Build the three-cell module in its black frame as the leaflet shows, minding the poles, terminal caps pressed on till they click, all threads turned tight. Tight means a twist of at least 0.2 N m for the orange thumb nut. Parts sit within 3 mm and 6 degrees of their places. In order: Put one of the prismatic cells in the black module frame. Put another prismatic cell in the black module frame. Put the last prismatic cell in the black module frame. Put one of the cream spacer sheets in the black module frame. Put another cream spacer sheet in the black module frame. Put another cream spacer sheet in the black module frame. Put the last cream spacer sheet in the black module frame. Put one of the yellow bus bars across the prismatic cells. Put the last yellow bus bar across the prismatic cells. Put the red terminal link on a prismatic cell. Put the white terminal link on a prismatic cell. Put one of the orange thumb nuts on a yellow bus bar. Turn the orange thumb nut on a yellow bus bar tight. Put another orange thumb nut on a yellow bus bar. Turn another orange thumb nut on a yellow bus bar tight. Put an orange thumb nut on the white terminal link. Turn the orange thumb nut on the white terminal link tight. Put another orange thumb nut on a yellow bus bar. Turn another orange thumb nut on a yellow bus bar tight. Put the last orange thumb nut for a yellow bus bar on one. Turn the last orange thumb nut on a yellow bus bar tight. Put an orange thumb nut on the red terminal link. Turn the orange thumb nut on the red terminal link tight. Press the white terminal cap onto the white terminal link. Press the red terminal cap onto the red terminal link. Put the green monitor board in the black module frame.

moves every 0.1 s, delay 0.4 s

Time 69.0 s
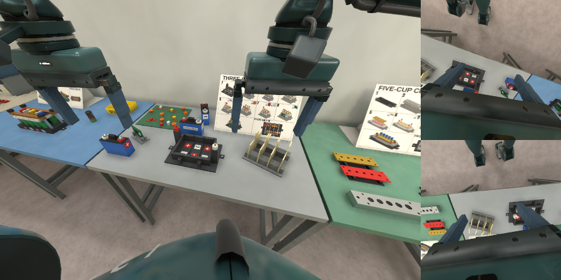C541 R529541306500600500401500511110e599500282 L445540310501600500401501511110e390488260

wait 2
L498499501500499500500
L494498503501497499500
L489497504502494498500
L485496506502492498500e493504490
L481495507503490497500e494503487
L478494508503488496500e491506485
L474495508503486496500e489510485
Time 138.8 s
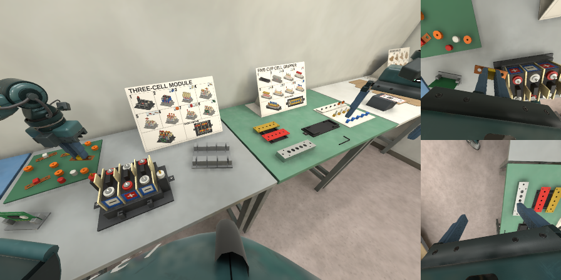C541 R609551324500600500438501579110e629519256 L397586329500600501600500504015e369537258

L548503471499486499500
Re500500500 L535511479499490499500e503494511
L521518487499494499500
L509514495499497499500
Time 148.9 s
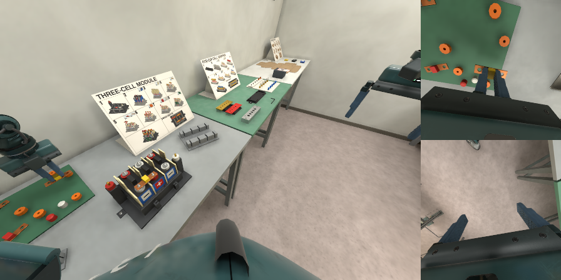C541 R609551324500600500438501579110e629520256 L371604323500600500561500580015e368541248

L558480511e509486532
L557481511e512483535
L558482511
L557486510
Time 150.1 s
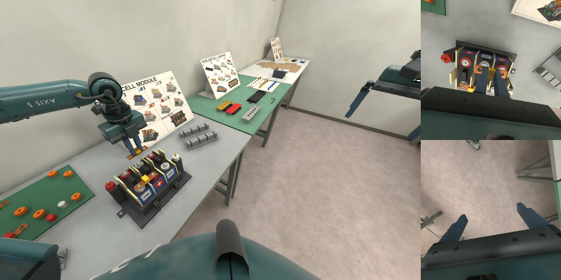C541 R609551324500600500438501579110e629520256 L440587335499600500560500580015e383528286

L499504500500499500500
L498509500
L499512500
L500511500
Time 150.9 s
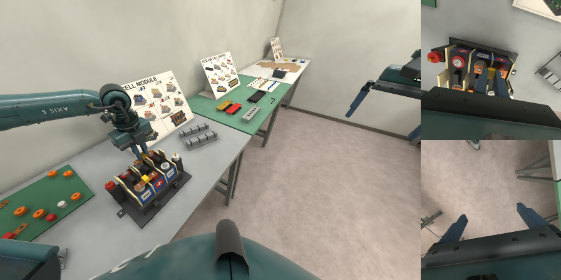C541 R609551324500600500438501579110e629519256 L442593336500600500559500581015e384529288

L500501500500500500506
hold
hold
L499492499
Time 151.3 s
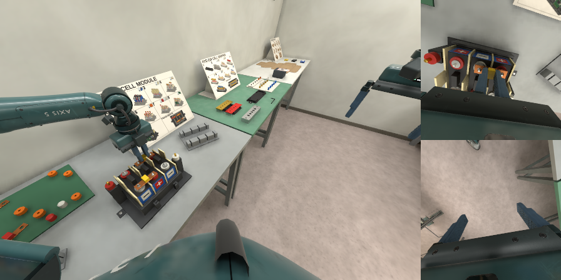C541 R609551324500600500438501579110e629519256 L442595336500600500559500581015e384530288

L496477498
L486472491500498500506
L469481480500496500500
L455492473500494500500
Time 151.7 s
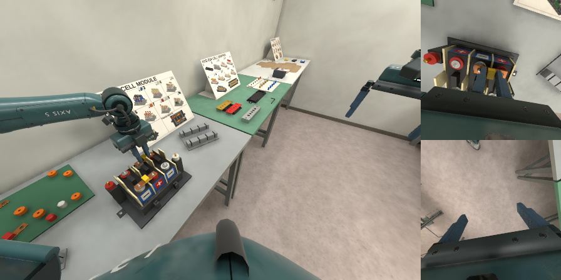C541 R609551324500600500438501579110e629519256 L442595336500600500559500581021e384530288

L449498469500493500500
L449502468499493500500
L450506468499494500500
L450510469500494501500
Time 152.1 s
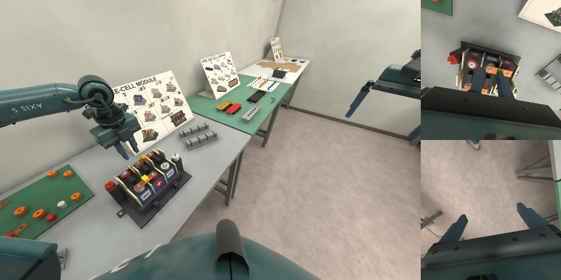C541 R609551324500600500438501579110e629519256 L433586330500600500556500583027e379529281

L451514469500494501500
L451517469499493501500
L451518470499493501500e502519451
L451518470500494501500e506520453
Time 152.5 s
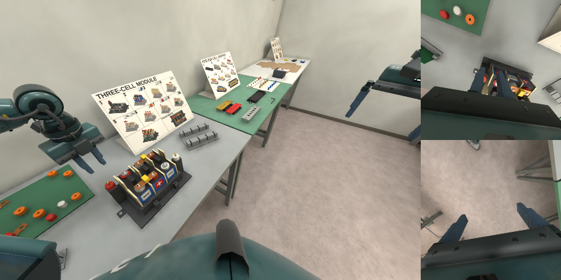C541 R609551324500600500438501579110e629519256 L412587317501600500548499588027e369537258

L452519470500494500500
L452519469500494500500
L452518470500494501500
L451517470500494501500e511508470
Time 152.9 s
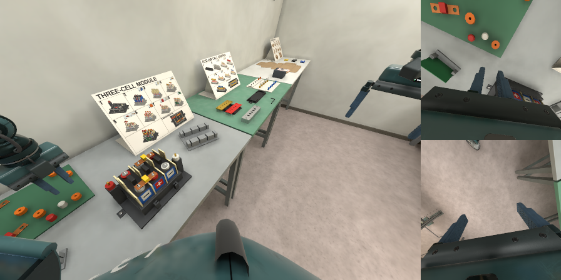C541 R609551324500600500438501579110e629520256 L391595305500600500540500592027e368545235

L452517470499494501500e510508476
L459520474499494500500e508506482
L471522481500496501500e505503490
L484518490500498501500e503502494
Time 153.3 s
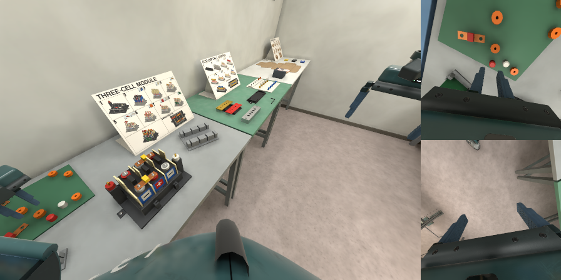C541 R609551324500600500438501579110e629520256 L371603292500600501532499595027e372551218

L494509496
hold
L500500500
hold
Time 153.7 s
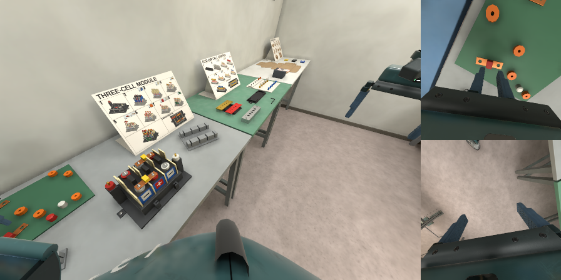C541 R609551324500600500438501579110e629520256 L356611283500600500525500597027e375553210

hold
hold
L501500500
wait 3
L501509500
L501517500500501500500
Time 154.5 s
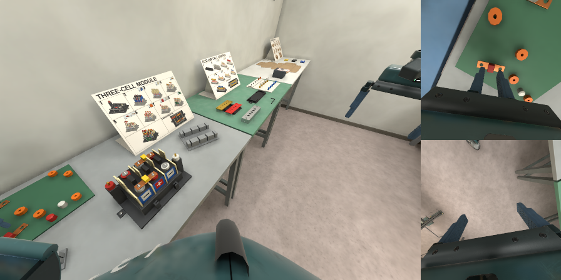C541 R609551324500600500438501579110e629520256 L355612282500600500525500597027e375553209

L501519500
L501515500
L500509500
L500503501500500500473
hold
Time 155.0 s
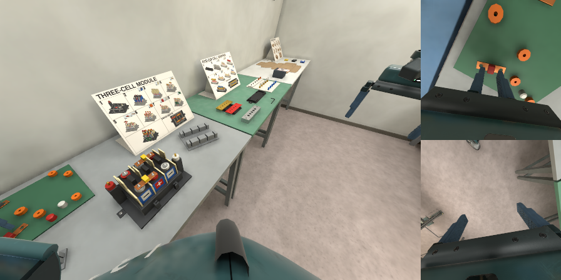C541 R609551324500600500438501579110e629520256 L356616282500600500525500597027e375553209

L500500500
hold
hold
hold
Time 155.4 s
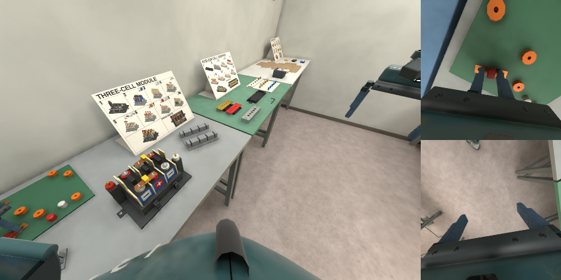C541 R609551324500600500438501579110e629520256 L356620282500600500526500597027e375553210

L501497500
L504484502e501502499
L511471506500502500500
L527467514500504500500
L542471520500507500500e494495513
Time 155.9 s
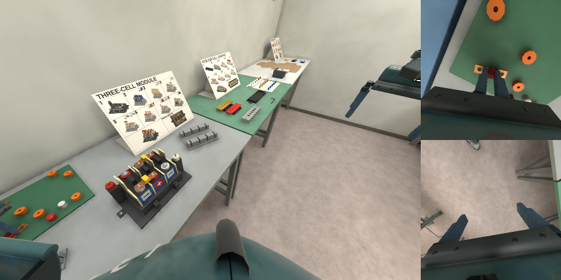C541 R609551324500600500438501579110e629520256 L356620282500600500526500597015e375553210

L550475524500508500500e492497519
L552476525500508499500e490495525
L552476524500508499500e490495530
L552476524500508499500
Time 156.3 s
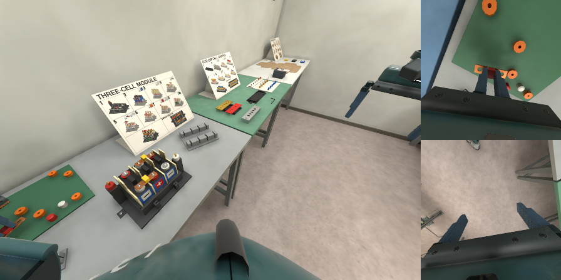C541 R609551324500600500438501579110e629520256 L361610285500600500528500596015e375553210

L552475525500508499500
L552476525500508499500
L552476525500508499500
L552479525500508499500
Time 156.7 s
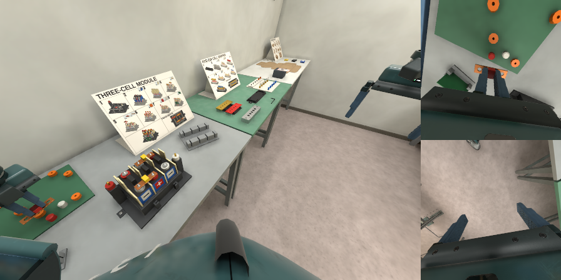C541 R609551324500600500438501579110e629520256 L383600295500600500539500592015e371551220

L553485525500508499500
L551494524500508499500
L537508517500506499500
L522517510
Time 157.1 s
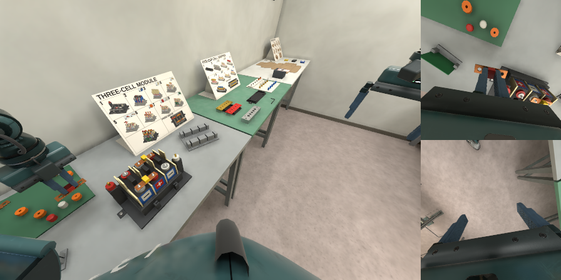C541 R609552324500600500438501579110e629520256 L405590305500600500550500587015e368544240

L509514505501501499500
L502506502
hold
hold
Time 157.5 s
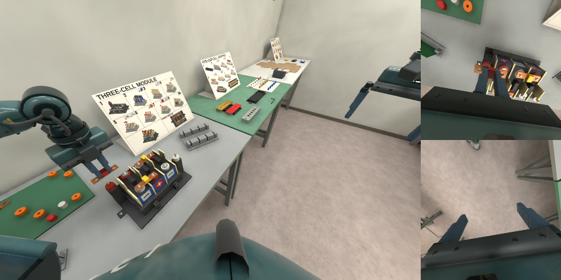C541 R609552324500600500438501579110e629520255 L424587314500600500559501581015e370536261

L501504499499500501500
L503509499499501501500
L502513499
L501512499
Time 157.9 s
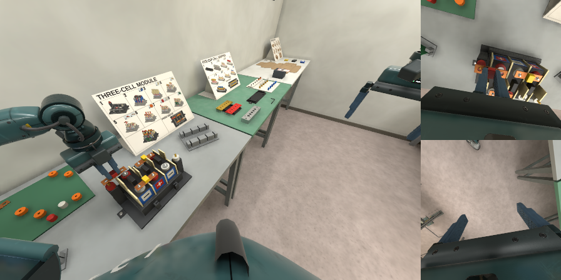C541 R609552324500600500438501579110e629520256 L427591315501600500559499580015e371536263

L500507500
L500503500
hold
hold
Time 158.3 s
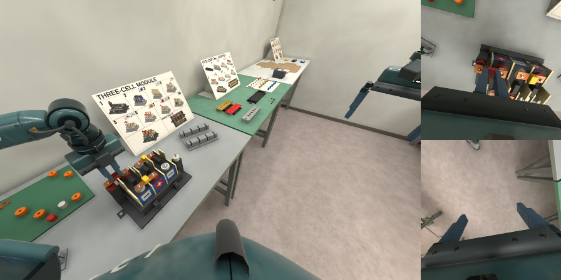C541 R609552324500600500438501579110e629520255 L428594315500600499560501580015e371536265

L500502500500500500510
L500502500500500500506
hold
hold
L498491500500501500500
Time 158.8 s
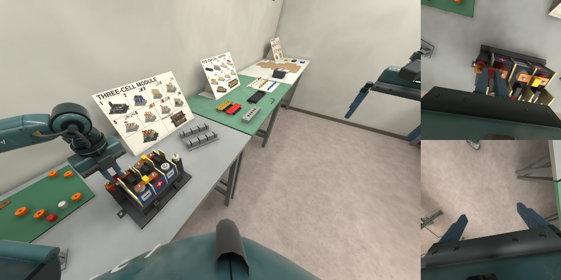C541 R609552324500600500438501579110e629520256 L427596315499600500560501580015e371536265

L496476500500503500500
L483472498500513499506
L462482495500528500500
L445495492500540500500
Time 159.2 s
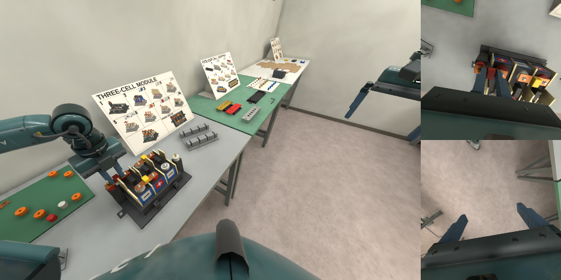C541 R609552324500600500438501579110e629520256 L428596315499600500560501580021e371536265

L440505491500545500500e494518455
L440511492500546500500e498519460
L440513492500546501500
L440514492501546501500
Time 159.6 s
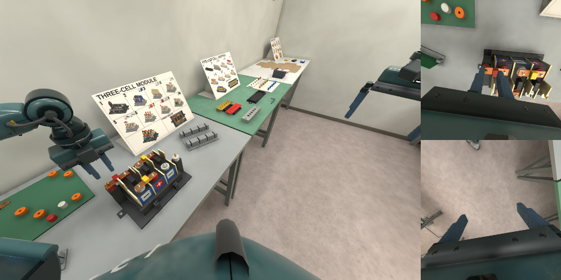C541 R609552324500600500438501579110e629520255 L420587314500600500575500566027e369537258

L440515491501545501500
L440515492500545501500e502507481
L439515492500546501500e502507487
L440515492500546501500
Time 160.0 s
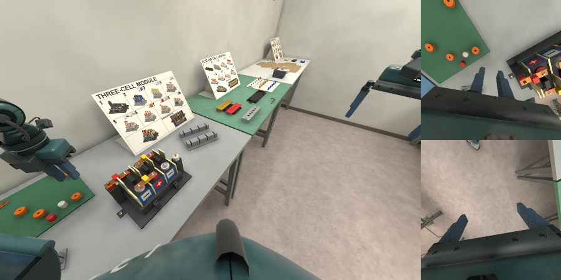C541 R609551324500600500438500579110e629520256 L394590311501600500600499506027e367544240

L440515492500546501500
L440515492500546501500
L440514493501546501500e499498507
L441514493501546501500e499499512
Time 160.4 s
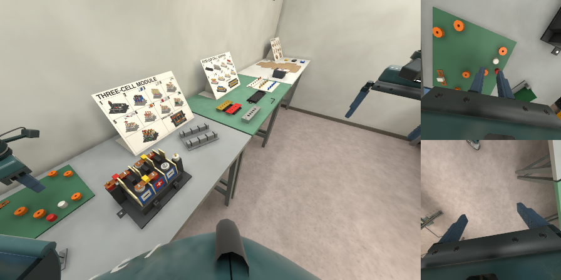C541 R609551324500600500438501579110e629520256 L369596307501600500583499445027e368547232

L442514493500545501500
L450516494500539501500
L463520496500529501500
L477518499500518501500
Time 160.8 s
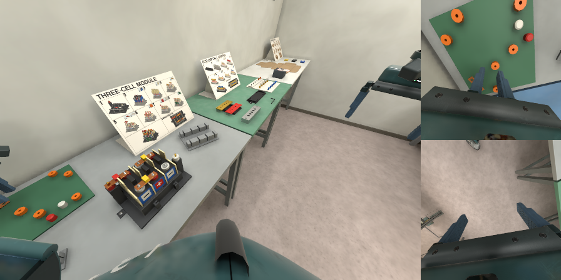C541 R609551324500600500438501579110e629520256 L344603304501600500532499405027e368546232

L490510500500509501500
hold
L500500501
hold
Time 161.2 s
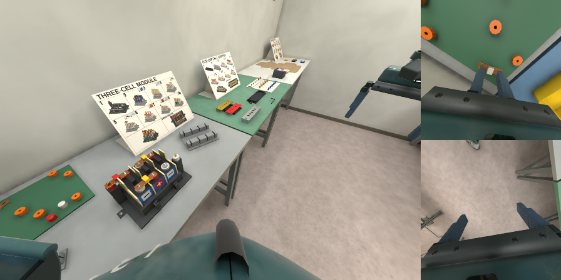C541 R609551324500600500438501579110e629520256 L323610301501600500478500403027e368544241

hold
L501508501
L501516501501501501500
L500518500
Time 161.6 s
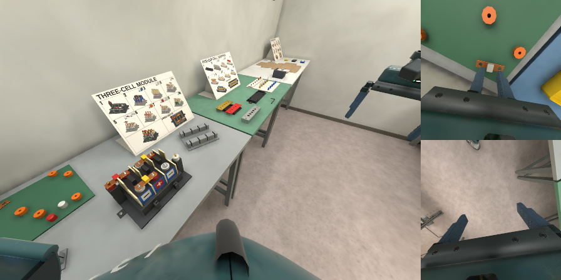C541 R609551324500600500438501579110e629520256 L321612301500600500470500405027e367543244

L500515500500501500500
L500509500
L500503500500500500473
L500500500
